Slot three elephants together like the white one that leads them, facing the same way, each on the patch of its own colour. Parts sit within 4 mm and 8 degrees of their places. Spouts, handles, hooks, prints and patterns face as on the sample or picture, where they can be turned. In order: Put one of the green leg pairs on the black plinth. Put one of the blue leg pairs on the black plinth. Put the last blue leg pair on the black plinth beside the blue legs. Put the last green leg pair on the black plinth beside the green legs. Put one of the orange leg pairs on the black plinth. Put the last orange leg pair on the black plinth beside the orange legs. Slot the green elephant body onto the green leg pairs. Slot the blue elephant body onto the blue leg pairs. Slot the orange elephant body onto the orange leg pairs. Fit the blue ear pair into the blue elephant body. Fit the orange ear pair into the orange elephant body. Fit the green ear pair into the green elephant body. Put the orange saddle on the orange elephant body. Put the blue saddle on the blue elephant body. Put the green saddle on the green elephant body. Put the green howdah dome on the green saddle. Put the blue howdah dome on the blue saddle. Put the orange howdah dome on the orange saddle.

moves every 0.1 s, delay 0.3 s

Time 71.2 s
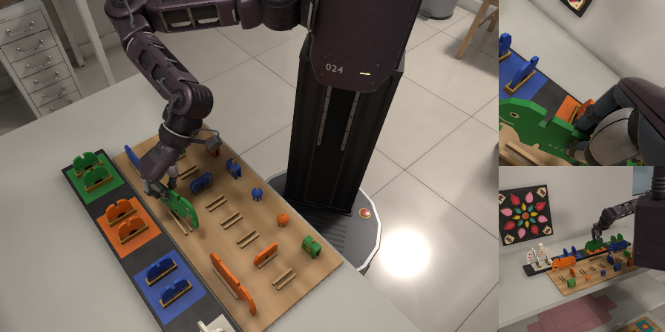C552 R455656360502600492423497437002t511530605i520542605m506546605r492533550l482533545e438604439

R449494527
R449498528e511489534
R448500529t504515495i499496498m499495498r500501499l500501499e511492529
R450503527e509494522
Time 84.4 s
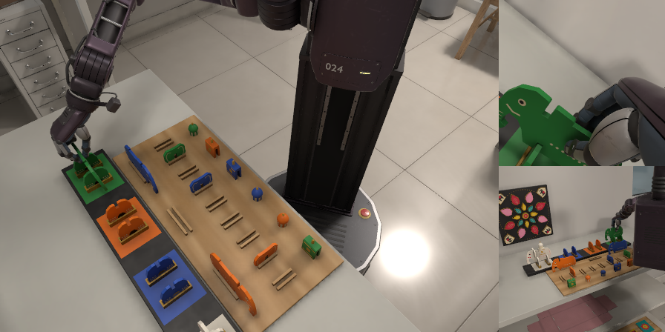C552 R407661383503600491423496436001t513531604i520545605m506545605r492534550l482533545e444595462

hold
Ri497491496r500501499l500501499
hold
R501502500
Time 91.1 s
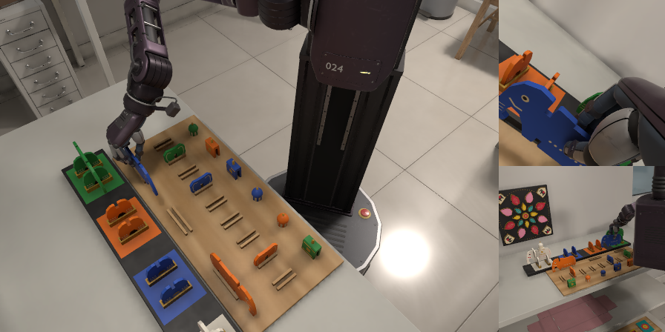C552 R438660376503600491423497436002t513530604i520544606m506544606r492534551l482533545e441598456

R522488446
R522488446e500506443
R522488446e504501443
R522489447e509493441
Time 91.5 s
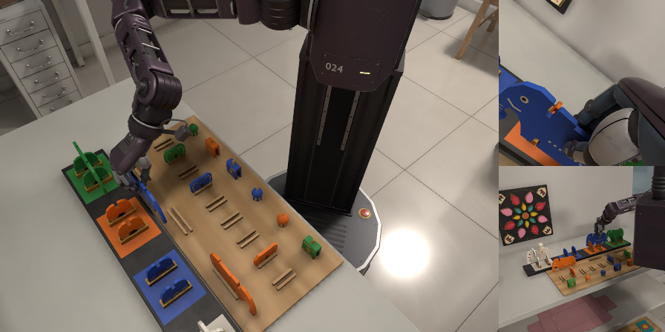C552 R446656355503600492423497436002t513530604i520544606m506544606r492534548l482534544e438604434

R521491448e512486444
R520495450e515482447
R517502459
R512510472
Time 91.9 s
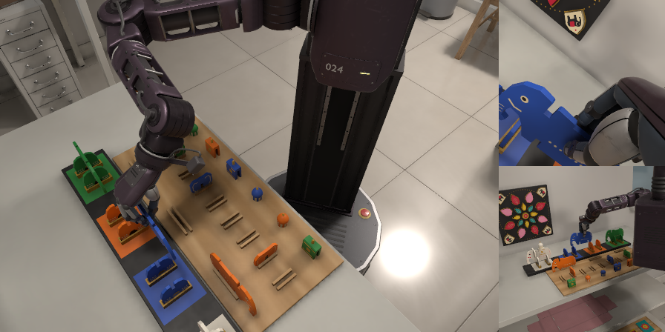C552 R455652334503600492423497436002t513530604i520544606m506543606r492535548l482534544e442602411

R506512486e507497483
R503508495
hold
hold
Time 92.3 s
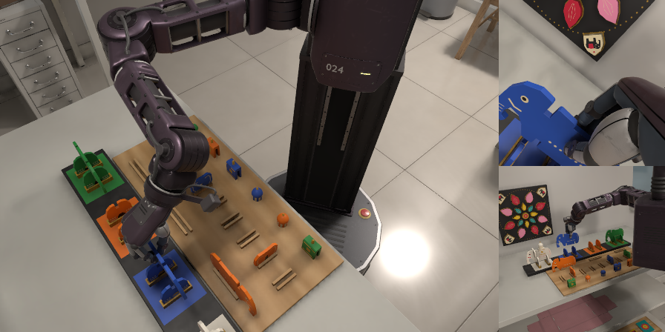C552 R460654319503600492423497437002t513530604i520544606m506543606r492535548l482534544e447599398

hold
hold
hold
R501499502
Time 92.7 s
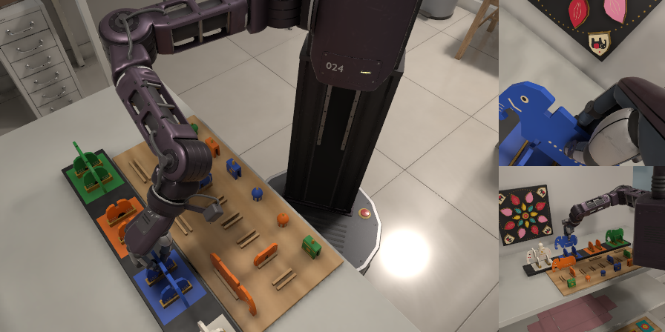C552 R461655319503600491423497436002t513530604i520544606m506543606r492535548l482534544e447598397

R501498502
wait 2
R501499501
hold
R501500501500500501500
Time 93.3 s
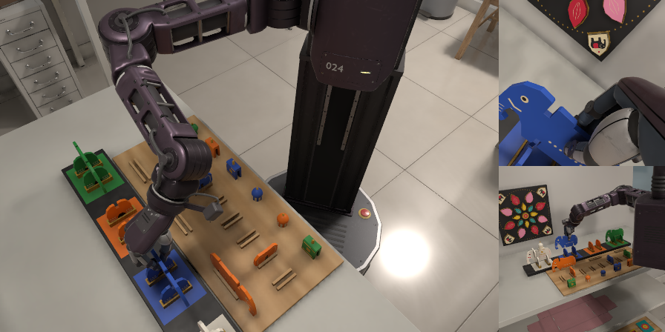C552 R461655319503600491423497436002t513530604i520544606m506543606r492535548l482534544e447598398

R501502500500499503500
R502504500500498505500
R502504500500498504500
R502503500
R501504500500500501500
R501505500
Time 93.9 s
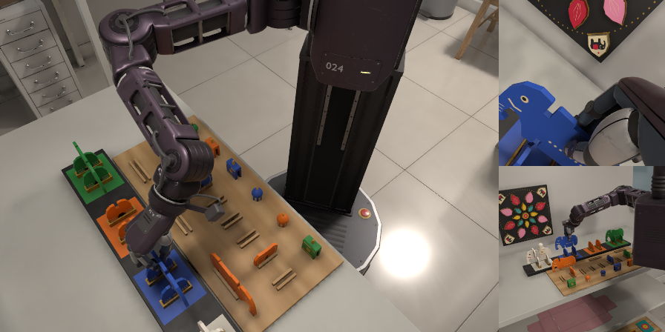C552 R461656319499600491424493435002t513530604i520544606m506543606r492535548l482534544e447599397

R501506501
R501506501
R501506501
R501506501e501493496
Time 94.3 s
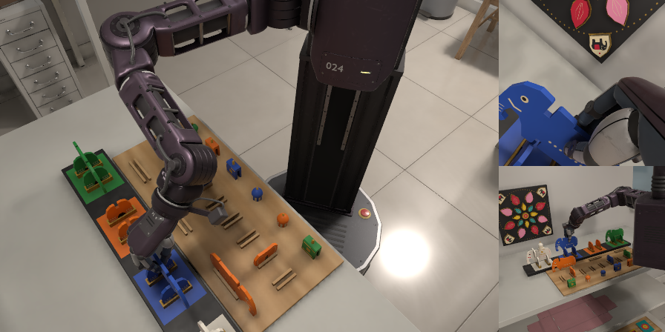C552 R461658319497600491424493435002t513530604i520544606m506543606r492535548l482534544e448600396

R501505501
hold
hold
hold
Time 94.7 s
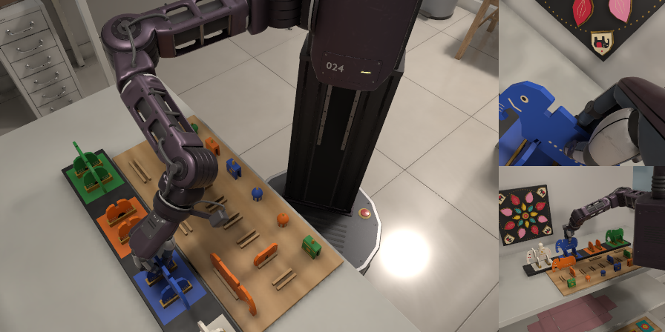C552 R461660319497600491424492435002t513530604i520544606m506543606r492535548l482534544e448598396

hold
R501503500t501518493i498492497m498490495r500501499l500501499
R501505499501499500500t501519492m498490494
R501506500i498491496
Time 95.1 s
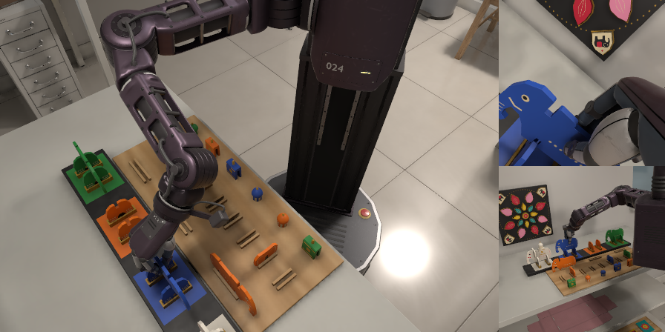C552 R461660319497600491424492435002t513530604i520544606m506543606r492535548l482534544e448598396

R501506500500499500500
R501506501t502518493m500490495
R501506501
hold
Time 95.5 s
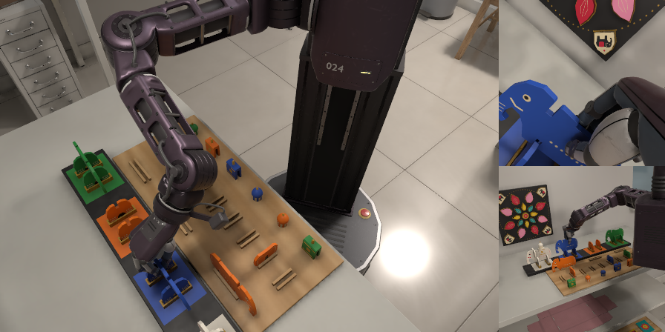C552 R461661319498600491425492434000t512531604i520544606m504543605r492536547l482535543e448599395

R501504501
hold
hold
Rt501522490i497488495m503488493
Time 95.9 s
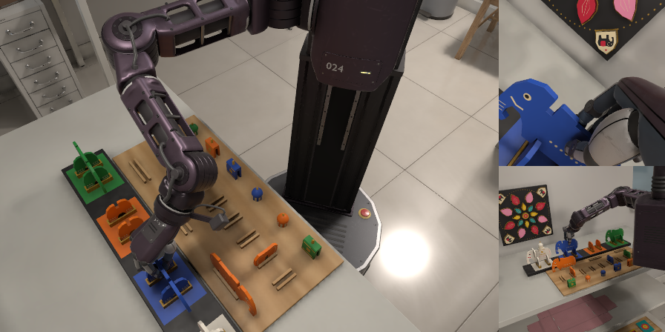C552 R461662319498600491425492434000t513531604i520544606m501543606r492536547l482535543e448599395

Rt504533482i495482491m502483489
R500505501501501499500t504536479i494481490m501481487
R500507501502501498500i493480489
R500510502501501499500m498480487
R501511503500500501500t503534479
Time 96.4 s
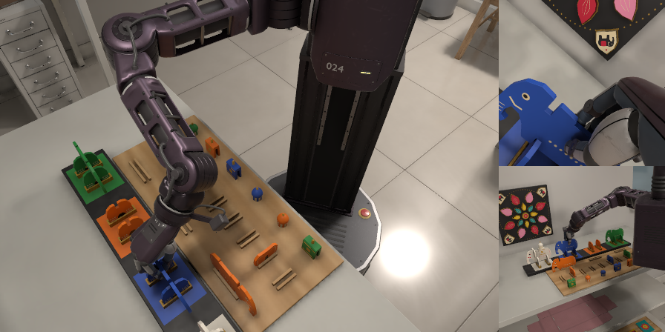C552 R461662319498600491425492434000t513532604i521544606m505544606r492536547l482535543e448599395

R501509503
R500507502500500501500
R500503502
R501501502
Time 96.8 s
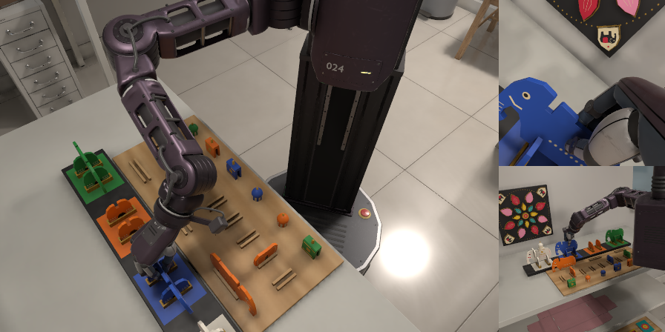C552 R461664319498600491425493434000t513532604i520544606m505544606r492536547l482535543e448601395

hold
hold
hold
hold
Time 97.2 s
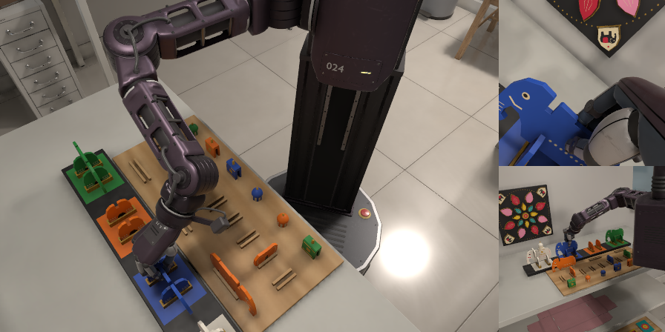C552 R461665319498600491425492434000t513532604i520544606m505544606r492536547l482535543e448601395

hold
hold
R501501503
R501501504
R501501504
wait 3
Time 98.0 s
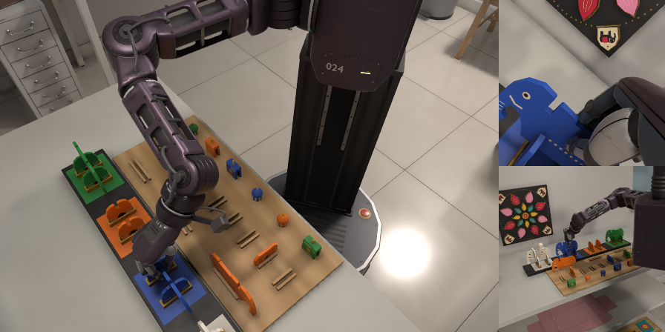C552 R461664319497600491425492434000t513532603i520545606m505544606r492536547l482535543e448601395

R502503503498500504500
R502504502496500507500t502533480i494479489m498479486
R502504502496499506500
hold
R500502502500500501500
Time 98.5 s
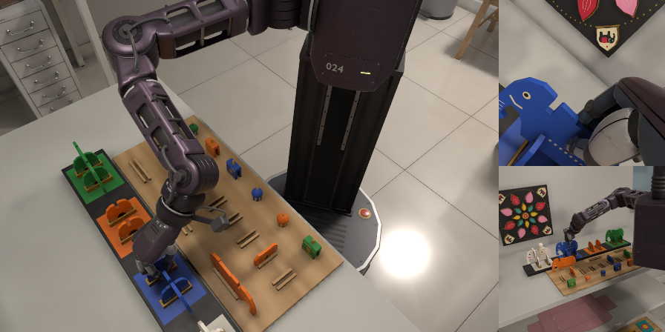C552 R461664319494599489425489435000t513532603i520545606m505544606r492536547l482535543e448601395

R500501502
hold
hold
Rt500518492i497489495m499489494
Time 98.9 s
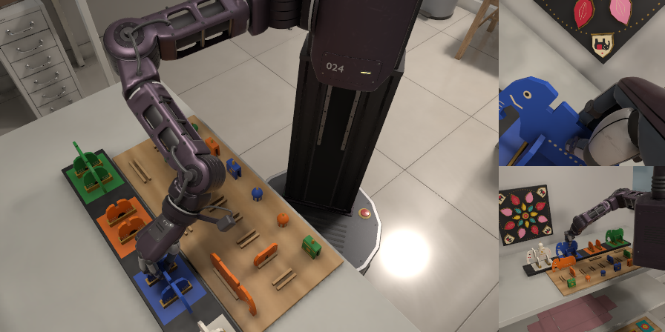C552 R461665319491599486426484435000t513532603i520545606m505544606r492536547l482535543e448602395

R501500501t501500500i500499500m500499500
Rt500498500i500502500m500502500
R501498501t500496500i500504500m501504500
R501486501t499490500i501513500m500512499r500500501l500500501
R503473501t499488501i499513499m500513499r500497503l500498504
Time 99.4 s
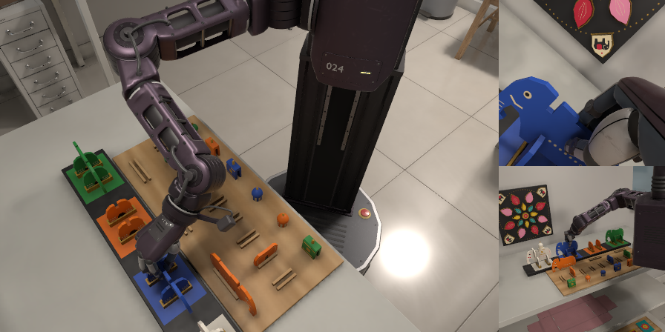C552 R461664319491599486426484435003t514530604i521547606m505546607r492536547l482535543e448602395

R514468502501500499500t500494501i499508499m500508499r500499505l500499503
R528474502501500497500i499501499r500499503l501498503
R542489503502501495500t500501500r500500502l501499504
R549503503502502495500r500500502
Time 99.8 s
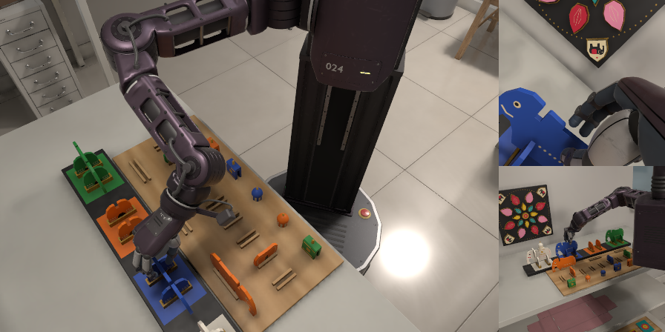C552 R462657320491599487426485435026t513520604i520559605m505558606r492534550l482533546e448598396

R551514504503502494500r500500502e532454462
R545518503502501495500r500500502e533457464
R530518503502502496500r500500502e524481476
R520520503e510508487
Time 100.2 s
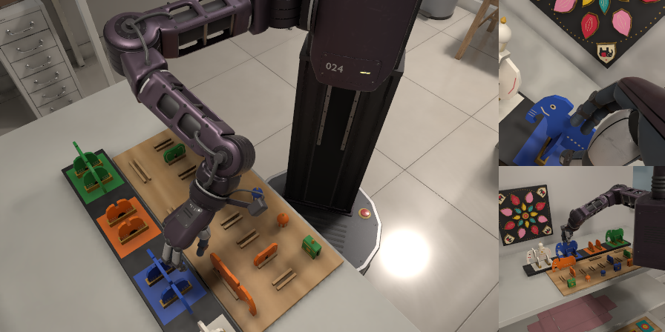C552 R481657321498599490424492435025t513521604i520558605m505558605r492534553l482532549e455591386

R508514502501501498500e504508494
R503505501500500499500
hold
hold
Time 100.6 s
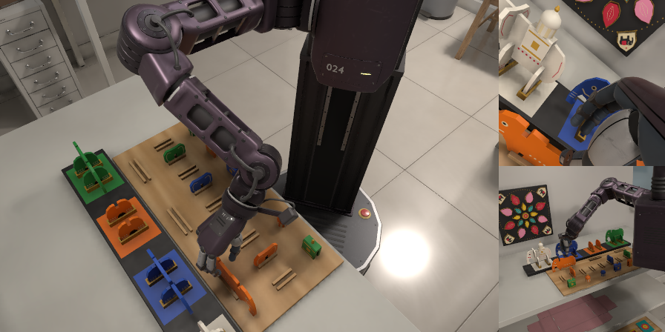C552 R489663322502600491423496437025t513521604i520558605m505558605r492534555l482532550e461588379

hold
R501510500t500505500i500496500m500495500
R502520499
R502525499t500505500i500496500m500495500
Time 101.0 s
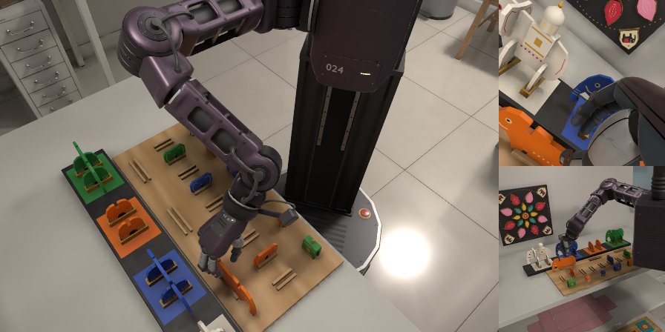C552 R489664322502600491423496436025t513521604i520558605m505558605r492534555l482532550e461588379

R502521500t500504500i500495500m500495500
R501515501499500500500t500504500m500495500
R501509501t500504500i500495500m500495500
Rt500504500i500495500m500495500
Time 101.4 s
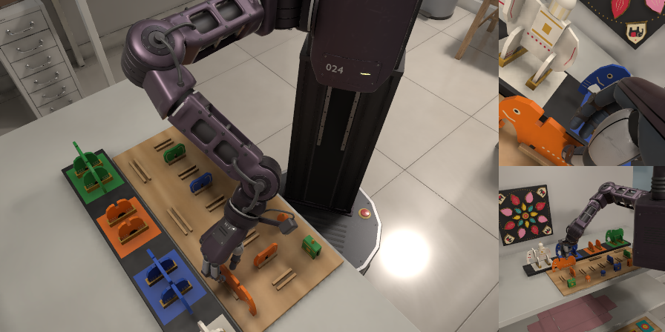C552 R490672322502600492423496436013t513527605i520553605m505552605r492534555l482532550e462593378

R501501500t500505500i500495500m500495500
Rt500502500i500495500
Rt500502499i500497500m500498499
Rt500507498i499498499m500497498
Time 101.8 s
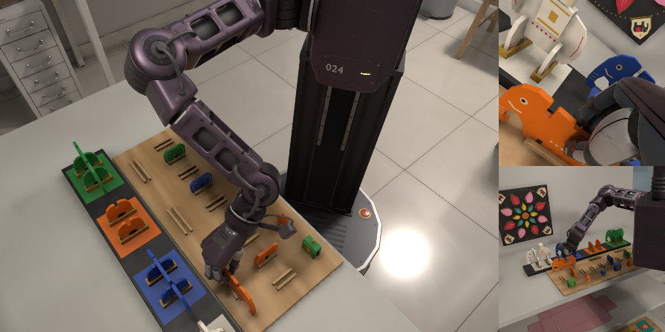C552 R490674322502600491423496436004t513530605i520547606m505546606r492534555l482532550e462595377

R501499501t501513496i498496498m500495497r500500498l500501498
R500491501t501514495i498495497l501500498e500491501
R497481503m500494497r500500497l501500498
R486472509i499494498m499493497l500500498
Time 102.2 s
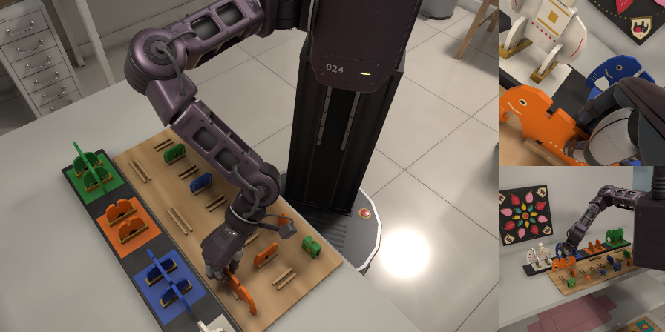C552 R490674322503600491423496436002t513531605i520546606m505546606r492534555l482533549e462595377

R474468516i499493498r500500498l500500498
R464468521r500500498l500500498
R461471523e473482543
R460472523t501513496r500500498l500501498e475484546
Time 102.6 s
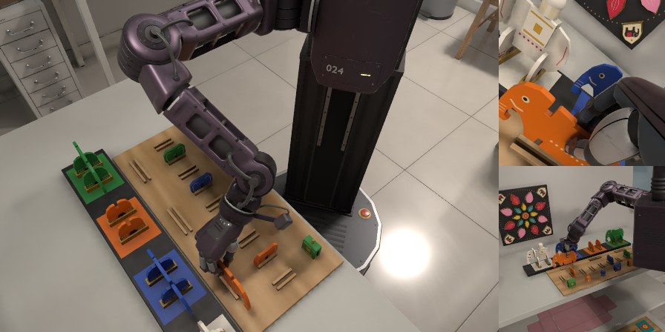C552 R484665325502600491423496437002t513532604i520546606m505546606r492534552l482533546e457589383

R460472523e477488549
R459472524e479494552
R459473525r499501499l500501499
R458474525e483510555
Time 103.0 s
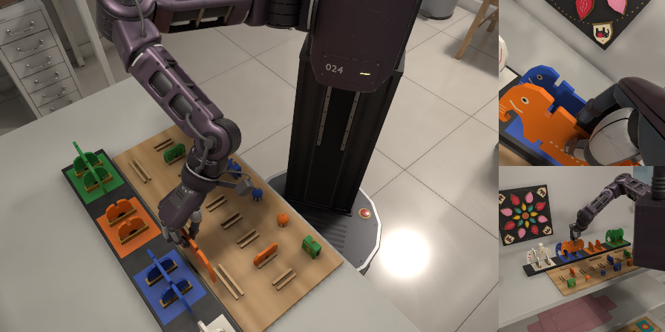C552 R468654333503600491423496436002t513531605i520546606m505545606r492533549l482534544e447583401

R457478525
R455486525r500501499l500501499
R456495525
R463512521e496524534
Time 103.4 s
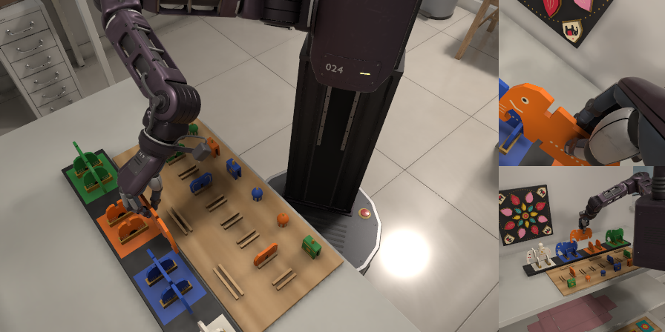C552 R451644343503600491423496436002t513532605i520546606m505545606r491534548l482535543e440585422

R472526516e498524522
R484531509
R494527503
R500516501
